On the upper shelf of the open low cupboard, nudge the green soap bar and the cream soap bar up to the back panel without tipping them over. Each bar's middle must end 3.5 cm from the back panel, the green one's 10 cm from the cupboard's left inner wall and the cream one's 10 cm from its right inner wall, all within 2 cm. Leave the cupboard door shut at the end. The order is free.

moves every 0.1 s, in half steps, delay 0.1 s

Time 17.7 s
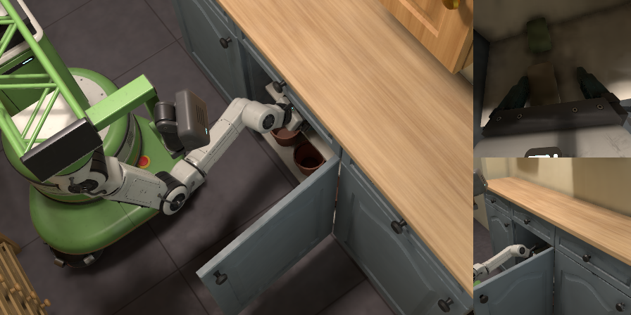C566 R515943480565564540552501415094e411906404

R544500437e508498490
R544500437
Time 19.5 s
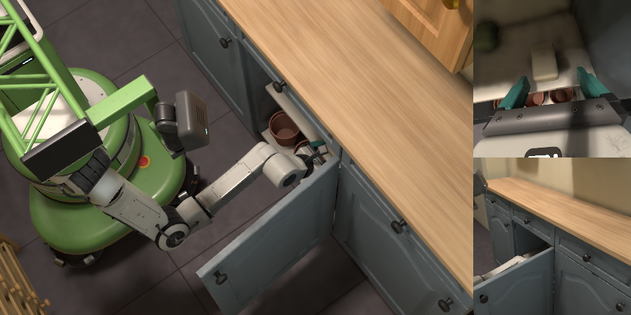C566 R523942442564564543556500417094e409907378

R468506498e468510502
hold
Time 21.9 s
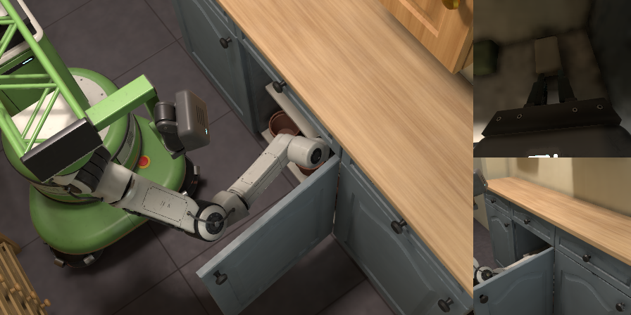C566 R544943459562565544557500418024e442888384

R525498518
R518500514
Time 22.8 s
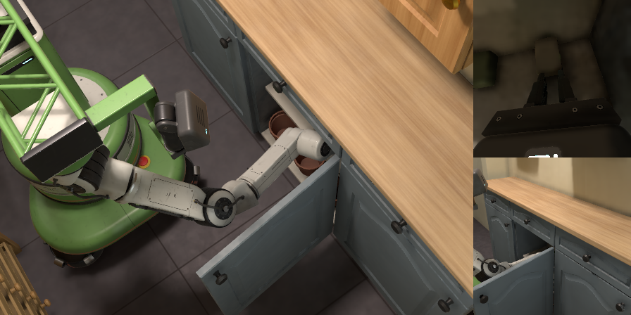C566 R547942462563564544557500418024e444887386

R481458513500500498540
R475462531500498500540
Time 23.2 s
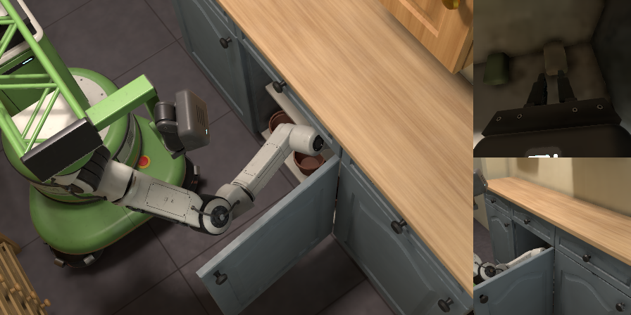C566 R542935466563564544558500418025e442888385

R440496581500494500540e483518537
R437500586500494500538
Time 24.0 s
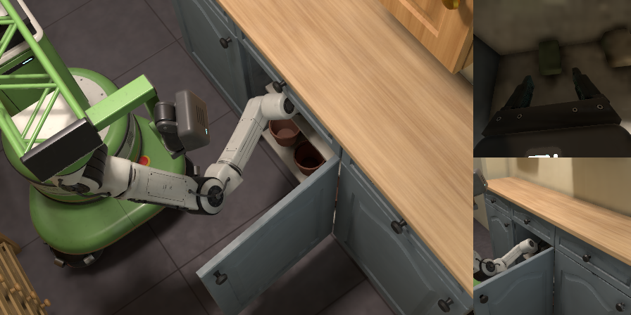C566 R523940495560564547562500421077e438892400

hold
hold
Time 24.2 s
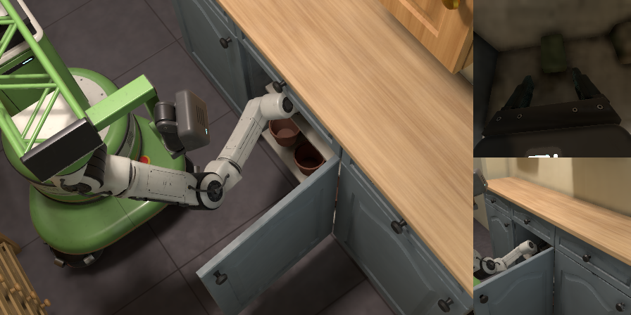C566 R523943496561564547562500421077e437892401

R519500510500498500500
R537500524
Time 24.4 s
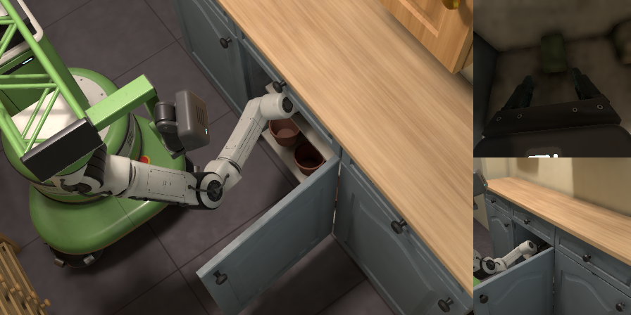C566 R523943496560564547562500421077e438891402

R548498533
R546500536500498500500
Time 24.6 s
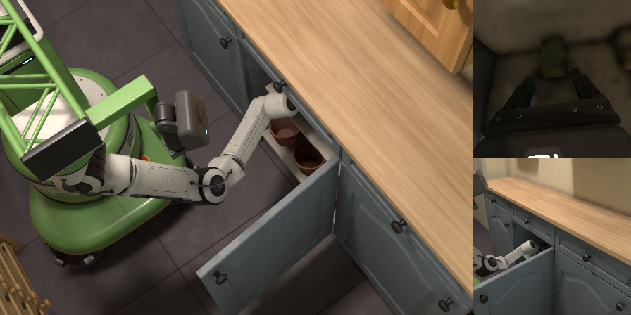C566 R528943499560564548562500422077e442887408

R543500530
R534498527
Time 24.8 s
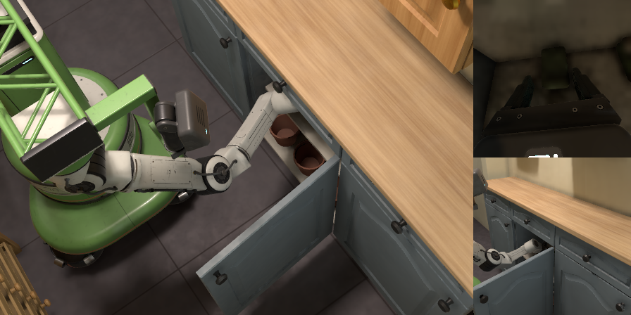C566 R533943503560564548563500422077e445883414

R513498528
R495498530500502500500
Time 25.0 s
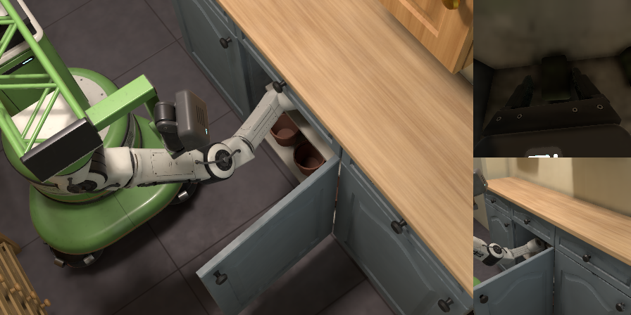C566 R536943506560564548563500422077e445880419

R484500533500506500500
R479498538500510500500
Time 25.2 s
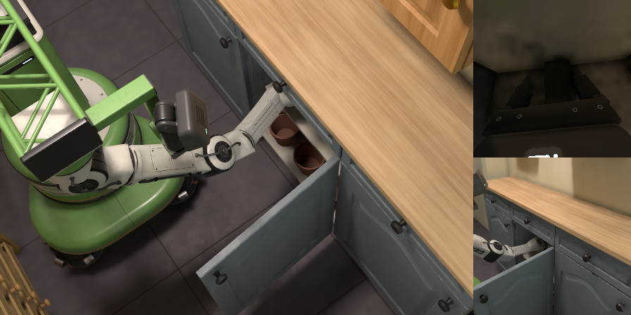C566 R535943509560564547562500422077e444879423

R478498536
R479500532
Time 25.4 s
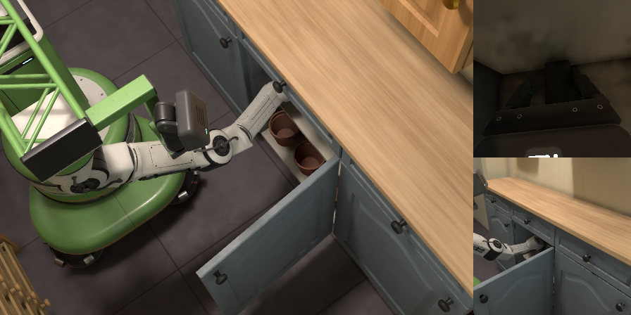C566 R532943513562564545559500420077e442879427

R482500525
R483500523
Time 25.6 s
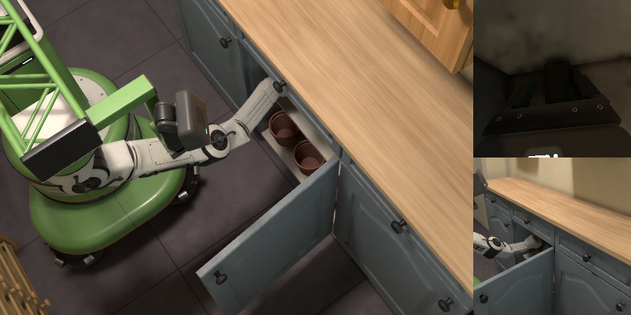C566 R530943516562564545559500419077e441879429

R491500513
hold
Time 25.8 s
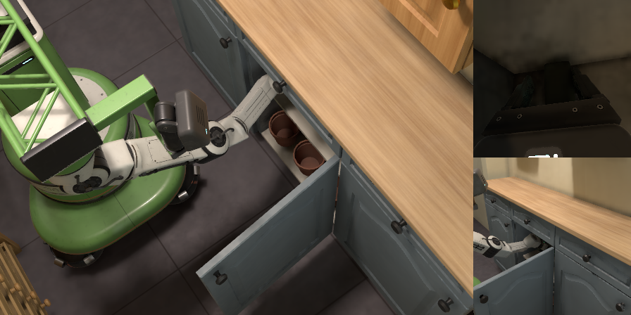C566 R529943518562564545559500419077e441878431

hold
R501494489
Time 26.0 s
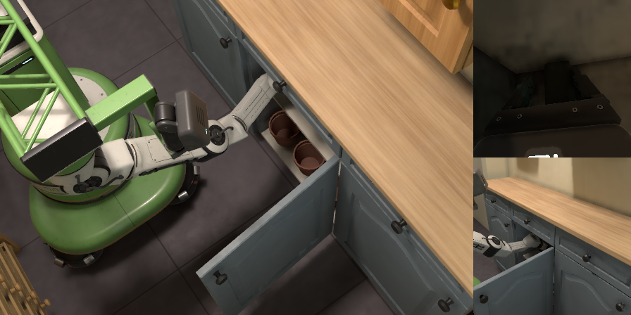C566 R529943519562564545559500419077e441878431

R501486481
R497468480
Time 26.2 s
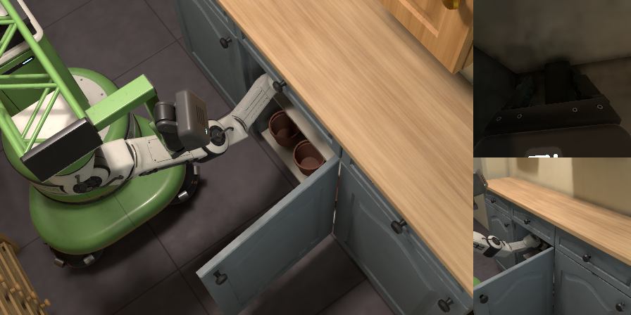C566 R529942517562564545559500419077e442880427

R490450484500500500517
R482446471
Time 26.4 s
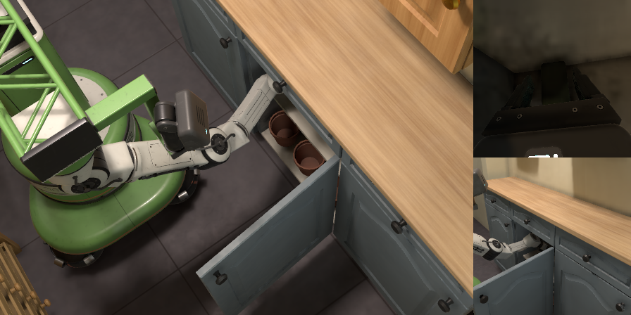C566 R528938515562564545559500419077e443881421

R474452455502502500500
R466460432e476548413
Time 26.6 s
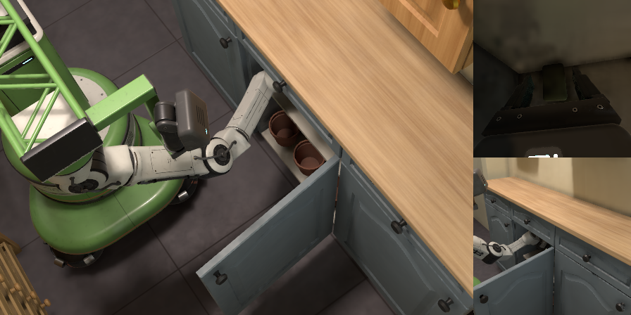C566 R526933512562564545559500419077e443884413

R460466415501500498500e458556407
R458468407501500498500
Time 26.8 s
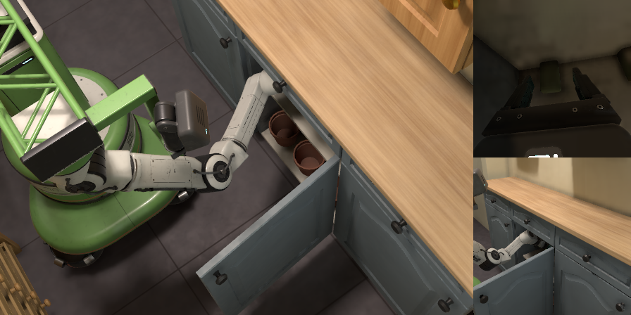C566 R522929504563563545558500419087e439890403

R456468406503500495500
R456468406
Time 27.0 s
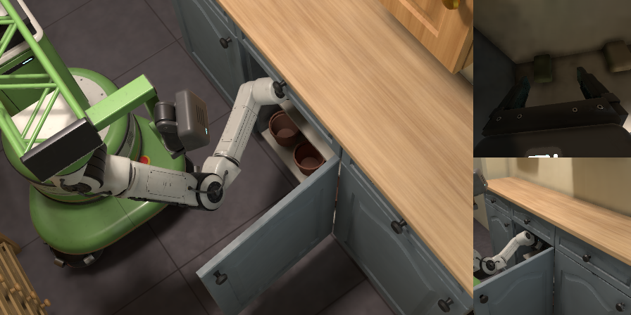C566 R518925494563562546559500419094e433896394

R456468406501502498500
R456470406501502498500
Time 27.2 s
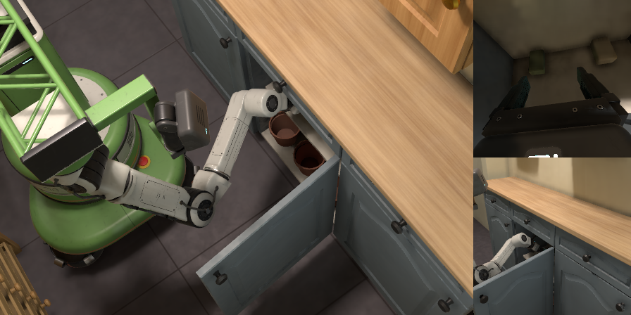C566 R513921484564561546558500419094e425901387

R456472406501500498500
R457472410501500498500e397538485
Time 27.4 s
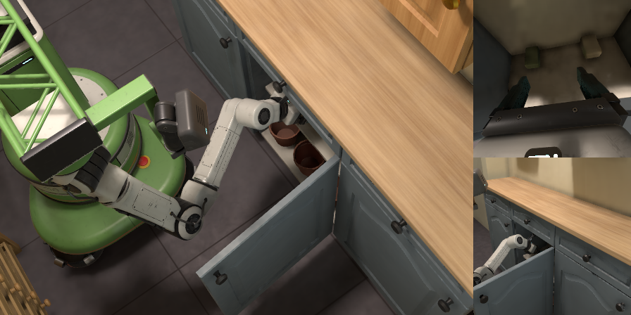C566 R508918474565560547558500419094e415905383

R458472416e385538519
R467478434500500498500
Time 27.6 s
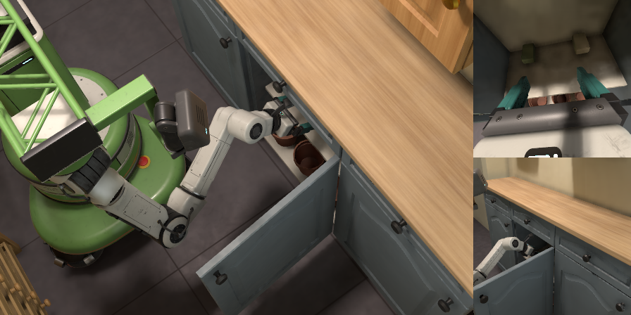C566 R503915464566559547558500419094e403909385

R480486453500500498500e433516536
R485490467e463506507
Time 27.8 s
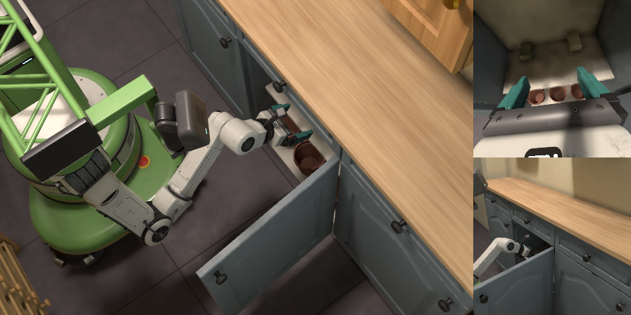C566 R500912458566558547558500419094e395911389

R486490468500502500500e483502480
R486490468
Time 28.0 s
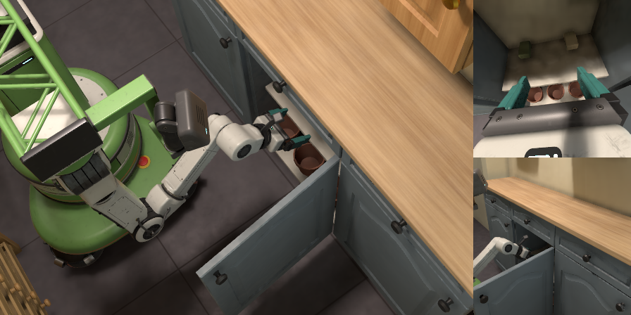C566 R499911455566558547558500419094e393911387

R483490465502500500500
R474482445501500498500
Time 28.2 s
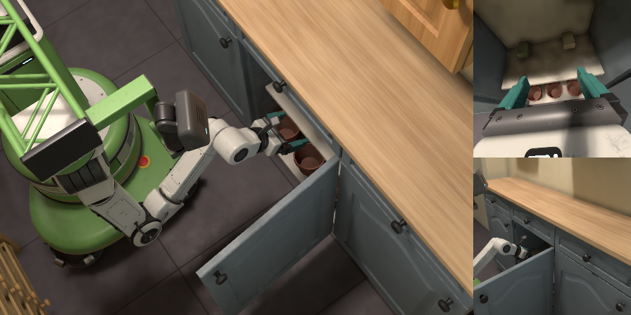C566 R497910451567558547557500418094e393911381

R464476422501500498500
R463476425e494464370
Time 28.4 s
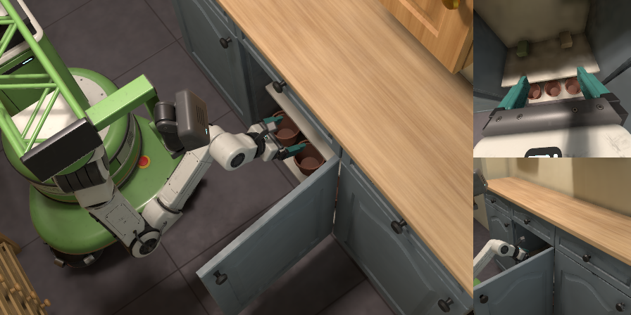C566 R494908444568557547557500418094e392908367

R471480441502500500500e498462393
R484488469e500474436
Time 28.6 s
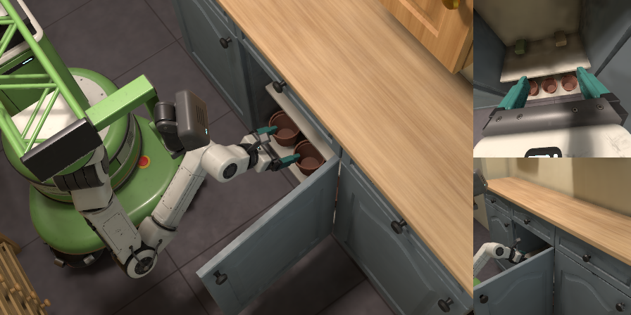C566 R490905437568556547557500418094e391904355

hold
hold
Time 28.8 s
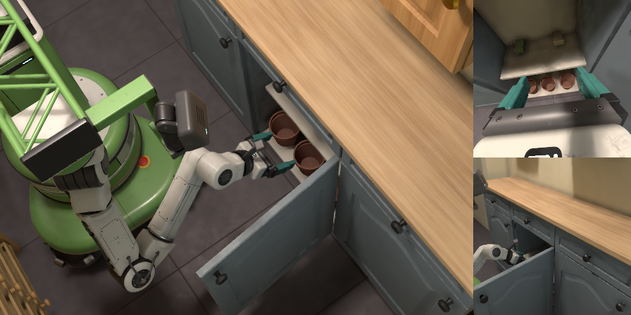C566 R489905434568556548557500418094e391903352

hold
R500498500
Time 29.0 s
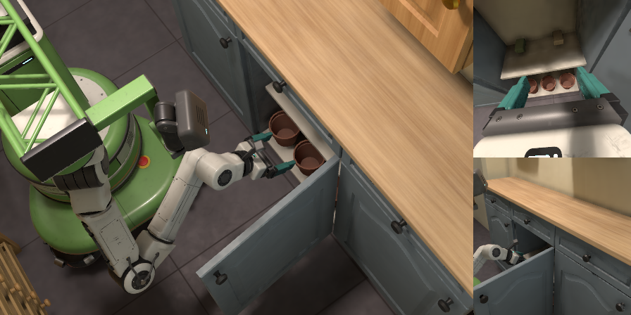C566 R489904434568556548557500418094e392903352

R500492500e502492500
R500482500e500482500
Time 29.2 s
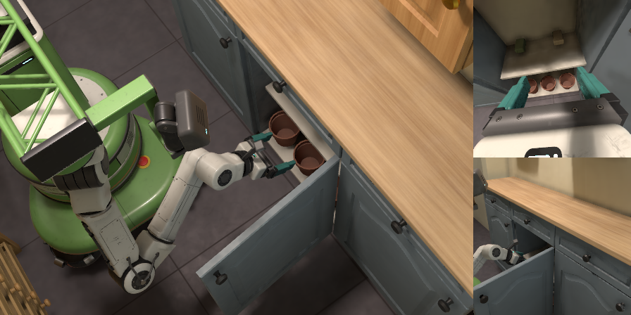C566 R489904434568556548557500418094e392902352

R500470500e500468500
R500458500e502460500
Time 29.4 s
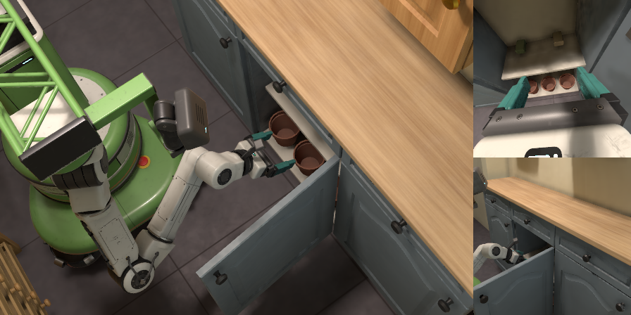C566 R489901434568556548557500418094e392899352

R500446500e506456500
R500448500e504458501
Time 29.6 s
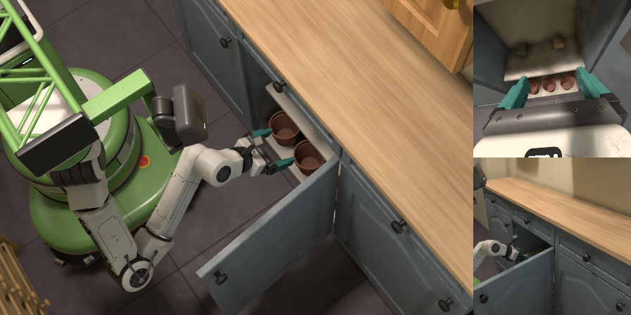C566 R489895434568556548557500418094e392895352

R500456500e502458501
R500460500e500458500
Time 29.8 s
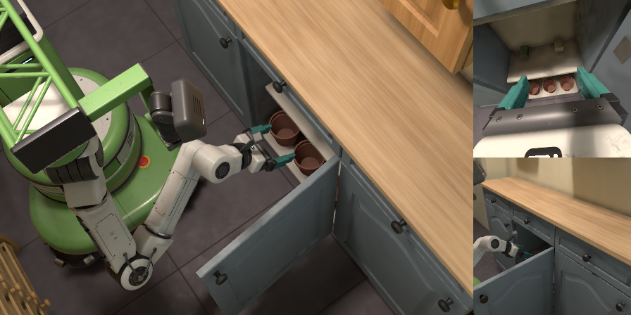C566 R489890434568556548557500418094e392890352

R500458500e500458500
R500458500e500458500
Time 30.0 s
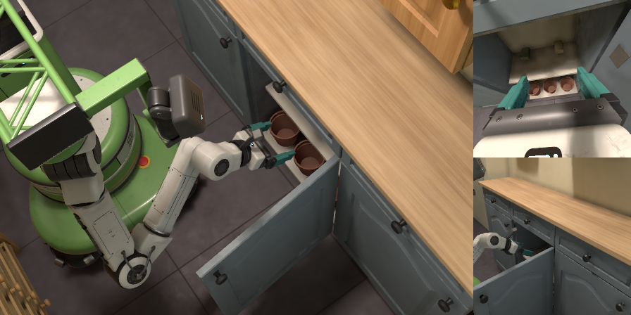C566 R489886434568556548557500418094e392886352

R500458500e500458500
R500458500e500458500
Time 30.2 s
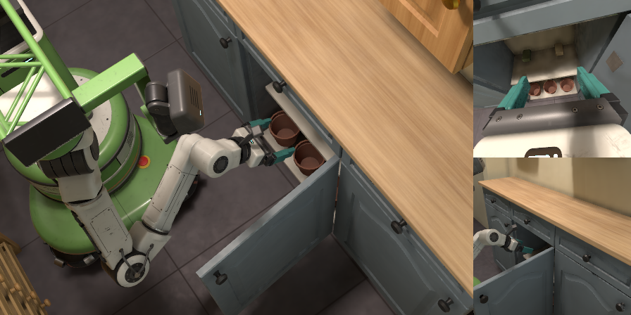C566 R489881434568556548557500418094e392881352

R500458500e500458500
R500458500e500458500
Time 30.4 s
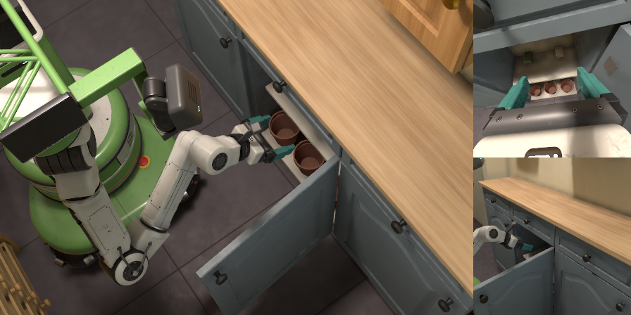C566 R489877434568556548557500418094e393877352

R500458500e500458500
R500458500e500458500
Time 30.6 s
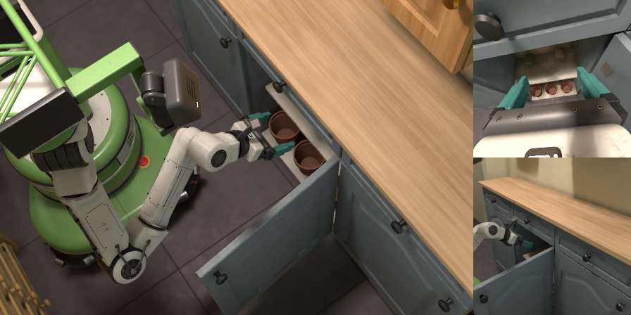C566 R489872434568556548557500418094e393872352

R500464500e496458501
R500476500e494462500
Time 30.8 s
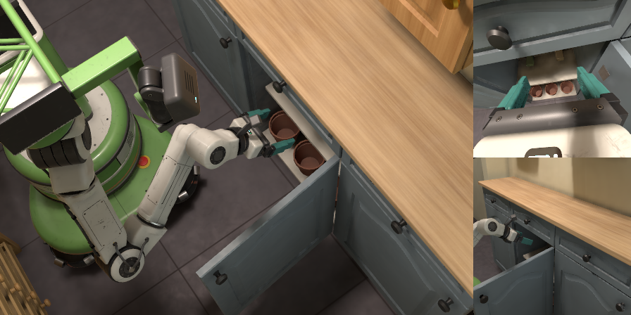C566 R489868434568556548557500418094e392868352

R500488500e496478499
Re498494500
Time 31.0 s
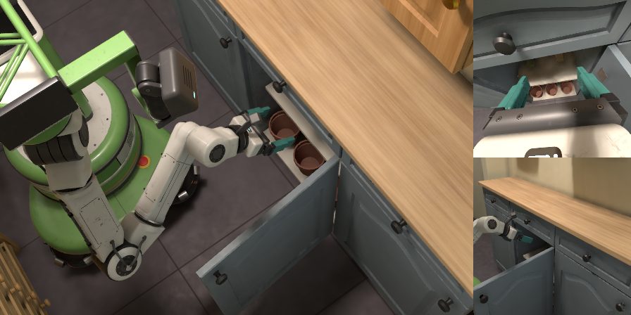C566 R489867434568556548557500418094e392865352

hold
hold
R496496474e507476455
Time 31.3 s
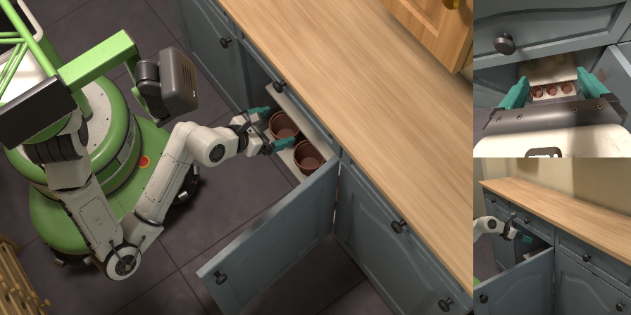C566 R489867434568556548557500418094e391865352

R491492447499500502500e513446406
R488490419499498504500e511414373
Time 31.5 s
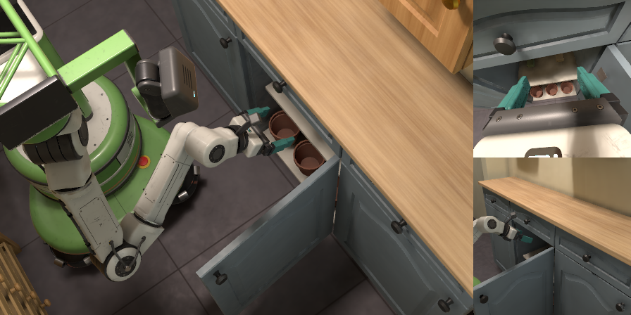C566 R488867430568556547557500418094e393860343

R487488406499498504500e495402373
R486486396497500505500e471406394
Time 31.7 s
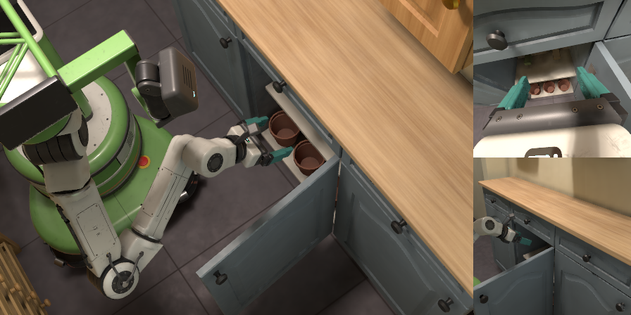C566 R487866421567557548558501418094e392850329

R484486397497500505500e456412414
R488488396498498507500e452412425
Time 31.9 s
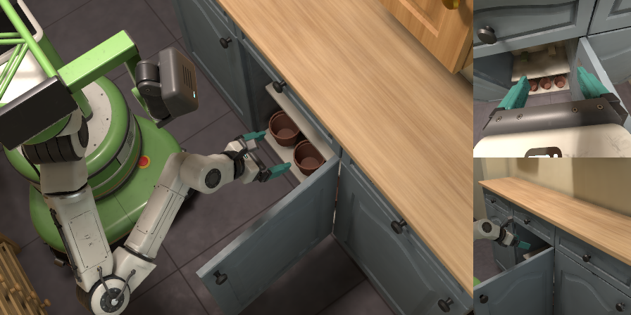C566 R486864410566559547557501418094e388840320

R490490395498498507500e457402428
R495488396498498507500e473376426
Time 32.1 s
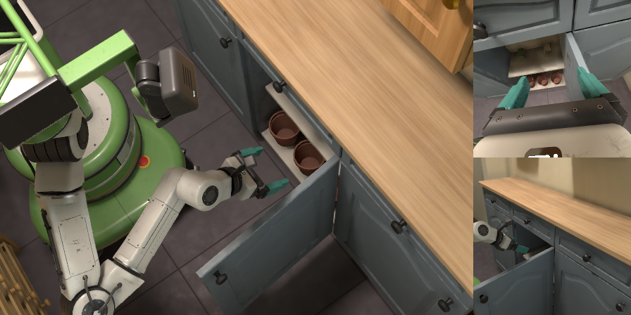C566 R484863399564561547558502419094e383830313

R496488396498498507500e481362433
R503490396498500507500e489362447
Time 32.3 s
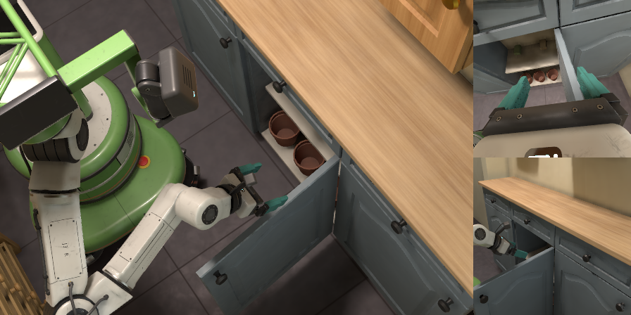C566 R484862388562563547559502419094e381816305

R508492399496500509500e501370463
R520496408495498512500
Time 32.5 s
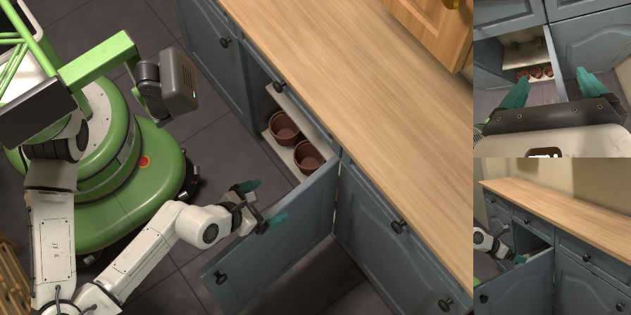C566 R484861377561565546558503419094e380802301

R532498424495498512500
R546500453495498512500
